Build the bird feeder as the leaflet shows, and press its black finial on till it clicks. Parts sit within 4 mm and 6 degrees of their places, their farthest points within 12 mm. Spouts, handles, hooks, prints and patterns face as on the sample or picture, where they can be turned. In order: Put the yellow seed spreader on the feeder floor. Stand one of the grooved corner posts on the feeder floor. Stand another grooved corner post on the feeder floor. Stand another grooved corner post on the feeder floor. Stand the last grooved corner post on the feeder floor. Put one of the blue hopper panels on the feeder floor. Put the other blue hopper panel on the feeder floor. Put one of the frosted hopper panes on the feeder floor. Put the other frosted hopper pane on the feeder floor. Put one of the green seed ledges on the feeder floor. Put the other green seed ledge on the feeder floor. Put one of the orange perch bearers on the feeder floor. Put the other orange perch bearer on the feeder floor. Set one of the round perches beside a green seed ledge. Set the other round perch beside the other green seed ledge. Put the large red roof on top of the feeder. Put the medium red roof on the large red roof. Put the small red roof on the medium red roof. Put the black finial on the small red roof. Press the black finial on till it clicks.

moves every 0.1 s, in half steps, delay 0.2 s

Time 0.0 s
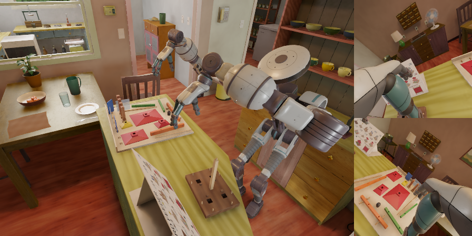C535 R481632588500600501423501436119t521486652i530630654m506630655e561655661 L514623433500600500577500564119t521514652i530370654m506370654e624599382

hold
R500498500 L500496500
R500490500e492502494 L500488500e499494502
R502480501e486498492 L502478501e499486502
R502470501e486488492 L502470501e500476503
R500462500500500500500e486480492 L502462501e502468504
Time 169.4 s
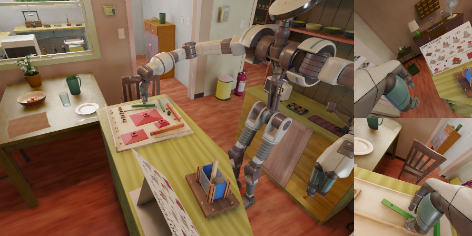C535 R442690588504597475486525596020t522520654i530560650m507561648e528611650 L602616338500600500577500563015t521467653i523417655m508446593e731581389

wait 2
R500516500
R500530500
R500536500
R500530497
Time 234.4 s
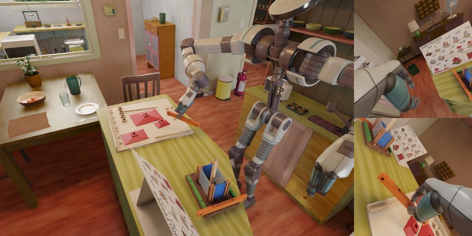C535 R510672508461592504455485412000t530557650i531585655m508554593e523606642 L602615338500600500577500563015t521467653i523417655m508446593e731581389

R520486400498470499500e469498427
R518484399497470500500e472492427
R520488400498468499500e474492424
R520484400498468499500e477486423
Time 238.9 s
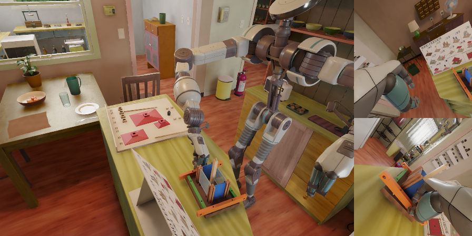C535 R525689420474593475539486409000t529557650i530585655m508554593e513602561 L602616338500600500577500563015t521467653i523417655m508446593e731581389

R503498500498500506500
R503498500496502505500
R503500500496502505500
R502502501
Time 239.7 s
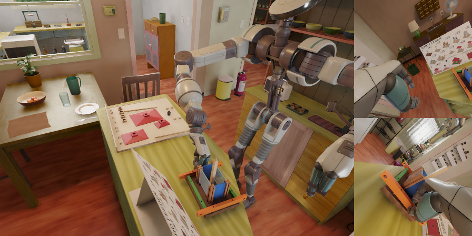C535 R526690420469591473539486409000t529557650i530585655m508554593e514607563 L602616338500600500577500563015t521467653i523417655m508446593e731581389

R500504500t501508497i499488497
Rt501510496i499487496
Rt502505498i500493498
Rt501500500i501500500
Rt501499500i501501500
Rt500499500
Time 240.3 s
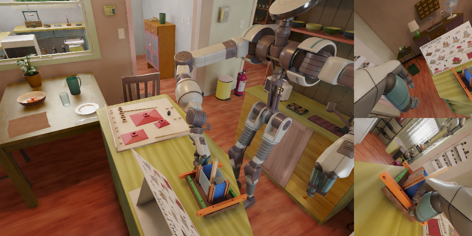C535 R526690420469591473539486409000t529556650i530586655m508554593e514607563 L602616338500600500577500563015t521467653i523417655m508446593e731581389

Rt500499500i500501500
Rt500498500i500501500
Rt500494500i500505500
Rt496481502i496508500
Rt495477503i494508500
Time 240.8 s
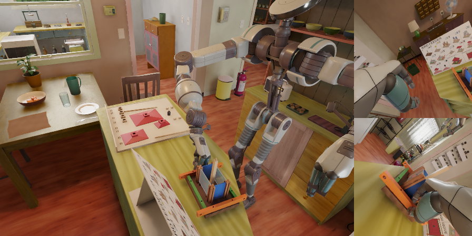C535 R526691420469591473539486409000t529553650i530588655m508554593e514607563 L602616338500600500577500563015t521467653i523417655m508446593e731581389

Rt494480502i494504500
Ri496500500
Rt497495500
Ri498498499
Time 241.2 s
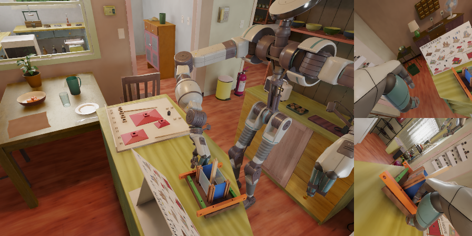C535 R526691420469591473539486409024t523529653i523595655m508554593e514607563 L602616338500600500577500563015t521467653i523417655m508446593e731581389

Ri498498499
R500490500i498499499
R500474500t500499500i498500500
R500456500
R500444500i499500500
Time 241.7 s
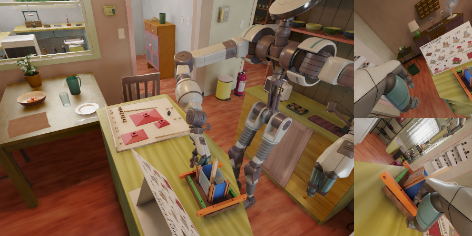C535 R526689420469591473539486409024t522528653i522592654m508554593e514606564 L602616338500600500577500563015t521467653i523417655m508446593e731581389

R500428500i500499500
R501412498
R496408505501500498500i500498500
R492418517502500497500i500498500e488434519
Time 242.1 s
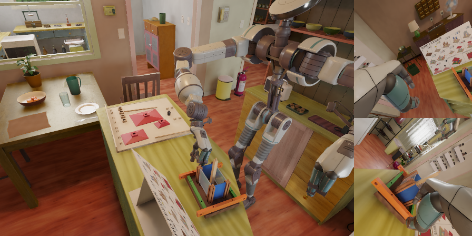C535 R526675420469591472539486409025t522528653i522592655m508554593e512597565 L602616338500600500577500563015t521467653i523417655m508446593e731581389

R483454537504502495500i501497500e489452532
R473508560506502492500
R465546574507502490500i500498500
R462556579510502490500
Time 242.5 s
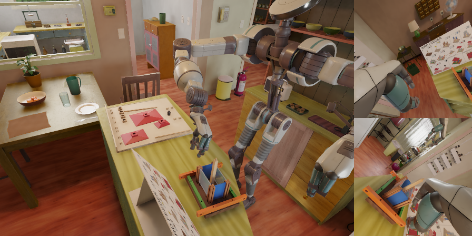C535 R523663428471593475538487408024t522528653i522590655m508554593e510588572 L602616337499600500577500563015t521467653i523417655m508446593e731581389

R463554577510504490500
R464554575507504490500e498510556
R468554573507502490500
R468546566509502492500
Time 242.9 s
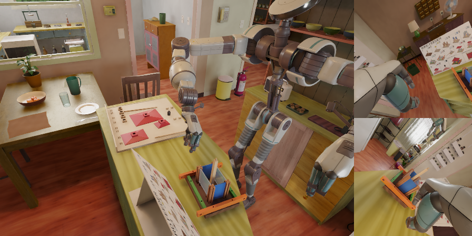C535 R516674443477595481535490407024t522527653i522589655m508554593e508591586 L602616338500600500577500563015t521467653i523417655m508446593e731581389

R474540555508502493500
R480530540506502495500
R489518524
R496506509501500498500
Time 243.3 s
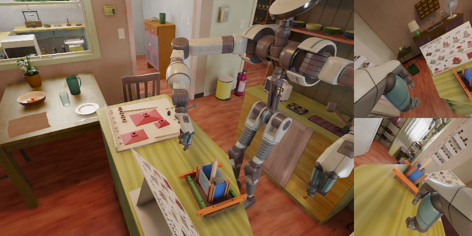C535 R510684458483598486533492406024t522527653i522589655m508554593e509594594 L602616338500600500577500563015t521467653i523417655m508446593e731581389

R502502501
R501500498
hold
Rt500499501i500502501
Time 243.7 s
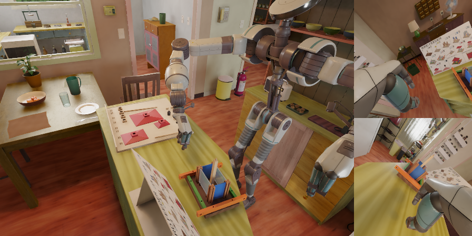C535 R510685459484598486533492406024t522527653i522589655m508554593e509595595 L602616338500600500577500563015t521467653i523417655m508446593e731581389

Rt499490502i499511502
Rt500478502i499521501
Rt500466499i499532498
Rt501472498i500525498
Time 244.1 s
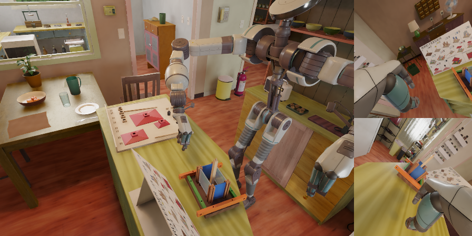C535 R510685459484598487533493406046t521513655i521605656m508554593e509595595 L602616338500600500577500563015t521467653i523417655m508446593e731581389

Rt501480496i501516497
Rt500491498i501508498
hold
hold
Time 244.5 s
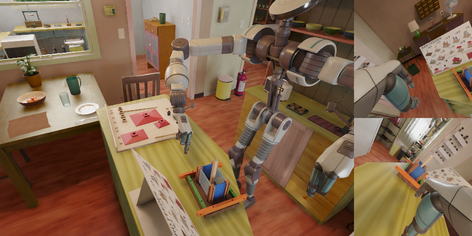C535 R510685459484598487533493406084t522487652i522628653m508554593e509595595 L602616338500600500577500563015t521467653i523417655m508446593e731581389

hold
R495502514501500498500t500504501i500494501e500494507
R488504526502502497500t500508501i499489502
R482504534504502495500t500511501i499487501
R483504537504502495500t500511501i500488501
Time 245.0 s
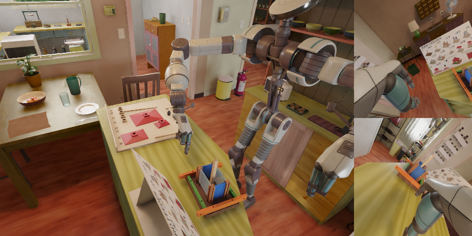C535 R509685462484598487532493406078t522491653i522623654m508554593e509594597 L602616337500600500577500563015t521467653i523417655m508446593e731581389

R483504537504500495500t500510500i500489500
R483506537505500496500t500511500i500490500
R483506537505502496500t500510499i500490495e502498524
R484504535504502495500t500509498i501490490e502496524
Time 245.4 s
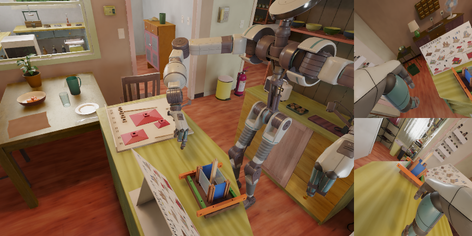C535 R505686469487599490532494405059t522503654i521610655m508554593e510596604 L602616338500600500577500563015t521467653i523417655m508446593e731581389

R484504535504502495500t501509492i503490485
R484504535505502494500t502511484i503491485
R483504537t502510482i502491490
R483506537505500496500t501507487i501491496
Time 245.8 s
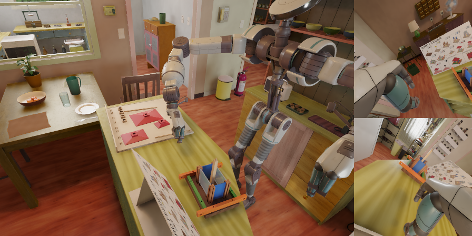C535 R502687478491599493530496405035t523518646i524594639m508554593e511596609 L602616338500600500577500563015t521467653i523417655m508446593e731581389

R483506537506502495500t500507495i501490500
R481504536504502495500t500509499i501489501
R483504537504502495500t500509500i501495500e503498522
R484508538504500495500i500495500e503496520
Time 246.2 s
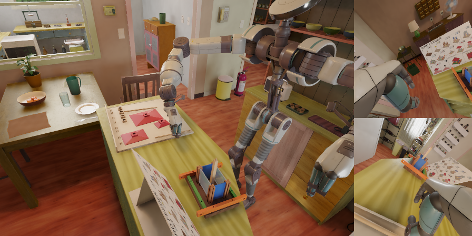C535 R499688485494600496529498404022t524526634i525583635m508554593e512597615 L602616338500600500577500563015t521467653i523417655m508446593e731581389

R485512534504500495500t500506500e505502516
R485516531505502496500t500501500i500499500e505508514
R486522529505502496500t500499499i500497499m500500499e504512511
R488530526t500498500i500500499m500501500e504516508
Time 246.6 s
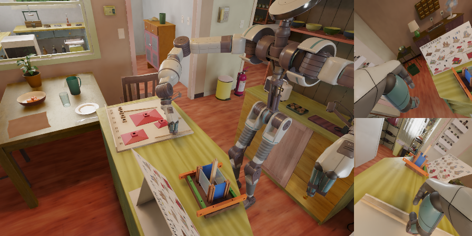C535 R495690494498600499528500404009t524536634i526577636m508554593e513597619 L602615338499600500577500563015t521467653i523417655m508446593e731581389

R491530516501500498500t500503500e503514502
R497530508t500504500i500501500m500500501
R500520503t500500499
Rt500501499i500497499m500500499
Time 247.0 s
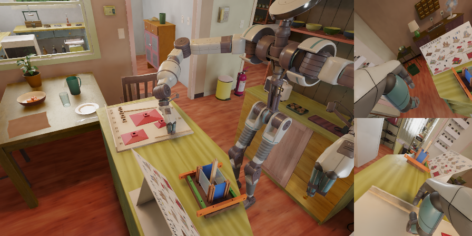C535 R493697498500600501528501404009t524537633i526577635m508555593e514601620 L602616338500600500577500563015t521467653i523417655m508446593e731581389

Rt500501500i500500501m501500500
Rt500500501i500499500m500500501
R500502500t500502499i500498499m500500499
R500506500t500502500i500501500m499500500
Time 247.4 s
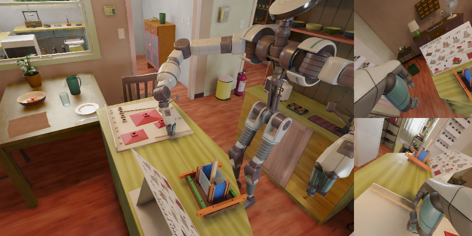C535 R493698498499600501528501404008t524537633i526576635m509554593e514601620 L602616338500600500577500563015t521467653i523417655m508446593e731581389

R500510500
R500510500m500500501
R498508499
R499508502
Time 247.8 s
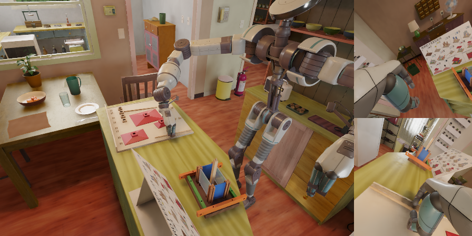C535 R493699498499600501528501404006t524539633i526577635m508554593e514602620 L602616338500600500577500563015t521467653i523417655m508446593e731581389

R499506504
R498504509
R497502510
R497502510
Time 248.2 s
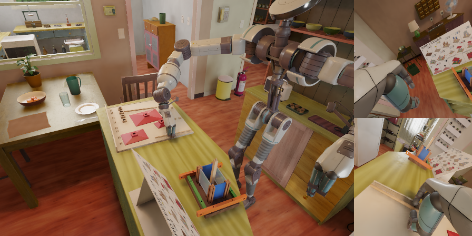C535 R493700499499600501528501404006t524539633i526577635m509554593e514603620 L602616338500600500577500563015t521467653i523417655m508446593e731581389

R496500509
R496500509
R498500509
R500504507
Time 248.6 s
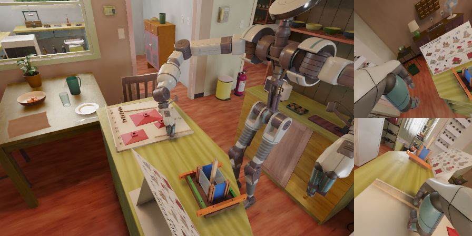C535 R492701501499600501528501404006t524539633i526577635m509554593e514603622 L602616338500600500577500563015t521467653i523417655m508446593e731581389

R498506506
R498508503
R499510502
R500500500
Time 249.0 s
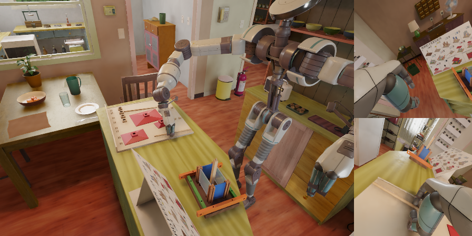C535 R492701502499600501528501404006t524539633i527577635m509554593e515603623 L602616338500600500577500563015t521467653i523417655m508446593e731581389

hold
hold
hold
hold
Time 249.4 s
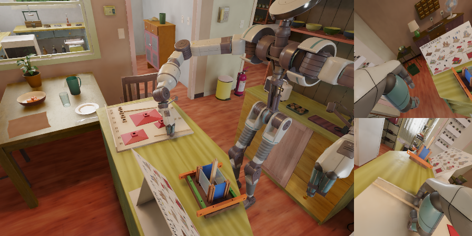C535 R492701502500600501528501404006t524539633i527577635m509554593e515604623 L602616338500600500577500563015t521467653i523417655m508446593e731581389

hold
Rt500503500i500498500
R500502500t500505500i500495500
hold
Rt500504500i500496500
Ri500496500
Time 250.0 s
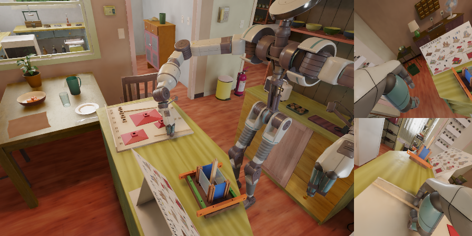C535 R492701502499600501528501404000t524543633i527573635m509554593e515604623 L602616338500600500577500563015t521467653i523417655m508446593e731581389

Rt500503500i500496500
Rt500503500i500496501
Rt500500499i500499500
Rt500502498i500498498m500500498
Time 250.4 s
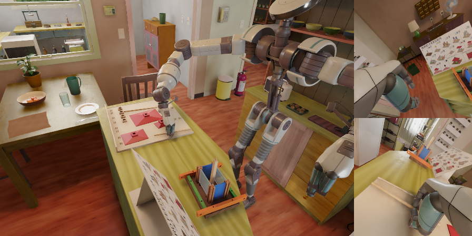C535 R492701502499600501528501404000t524545633i527570635m509554593e515604623 L602616338500600500577500563015t521467653i523417655m508446593e731581389

R499500502m500499496
R500486500t501504499i501497499
R501468498m500500496
R505450496500504500500i501496499m500500496
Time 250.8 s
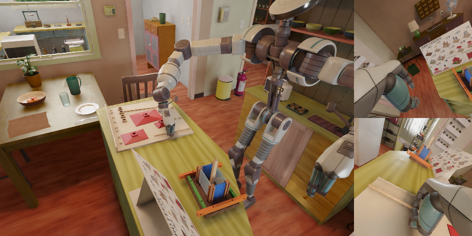C535 R492701502500600501528501404000t524546632i527570635m509554590e515603623 L602616338500600500577500563015t521467653i523417655m508446593e731581389

R510444493500510500500t501504498m500500496e497460510
R525460483500522500500t501505498i501495498m500500496e493446502
R538482476500532500500i501494497m500500496e492448494
R546496475501538498500t501505498m500500496e493460490
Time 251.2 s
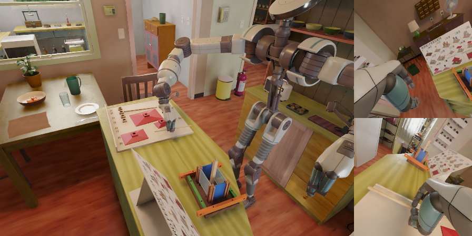C535 R495690500499600501519501402000t524547633i528569635m509554585e514595625 L602615338500600500577500563015t521467653i523417655m508446593e731581389

R546496472500538500500m500500497e496488495
R546498472500536500500m500501497e502524501
R545502473498538499500e508554506
R547498470498544499500e512572501
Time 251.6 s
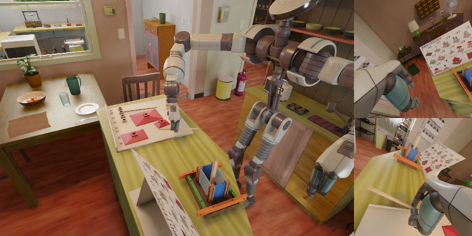C535 R503690495499600502495502400000t524547633i528569635m509554581e513592624 L602616337500600500577500563015t521467653i523417655m508446593e731581389

R556498465499550502500e508574486
R563502459500554503500e503570465
R565500456499558502500e501564446
R566498455499560502500
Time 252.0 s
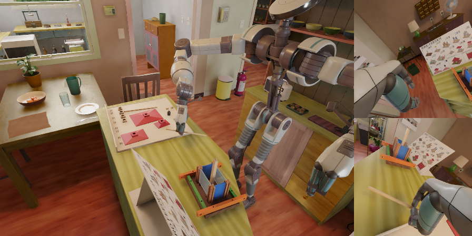C535 R514690488500600501462501408000t524547633i528569635m509555579e515607621 L602616338500600500577500563015t521467653i523417655m508446593e731581389

R569502457502560501500
R569502457502560501500
R569502457502560501500e510558386
R565508459502556501500e514550381
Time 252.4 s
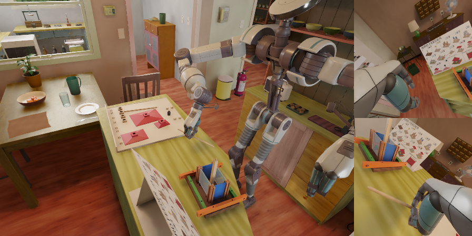C535 R529689478500600500426500433000t524547633i528569635m509555579e515621603 L602616338500600500577500563015t521467653i523417655m508446593e731581389

R560516463503550502500e516538385
R543528475504536501500e517532413
R521532488503518500500e513522455
R506528499
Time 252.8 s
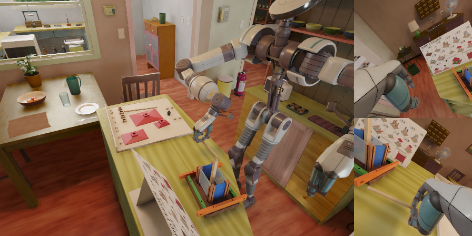C535 R542692469499600500405499469000t524547633i528569635m509555579e519630581 L602616337500600500577500563015t521467653i523417655m508446593e731581389

R502514501502500501500
hold
hold
hold
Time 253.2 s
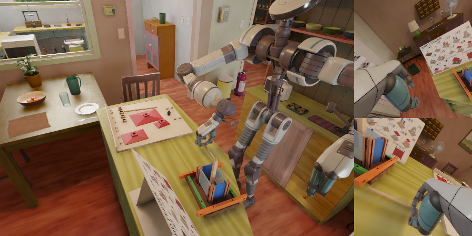C535 R543695469499600501404499471000t524547633i528569635m509555579e520632579 L602615338500600500577500563015t521467653i523417655m508446593e731581389

hold
Ri501494496m499497499
hold
hold
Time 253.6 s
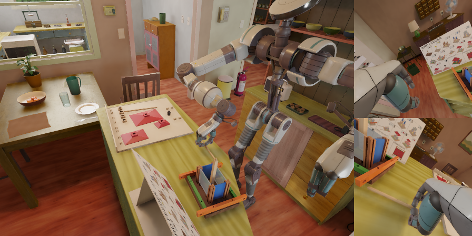C535 R543695469499600501404499471000t524547633i528569635m508554579e520632579 L602616337500600500577500563015t521467653i523417655m508446593e731581389

Rm500498501
hold
hold
hold
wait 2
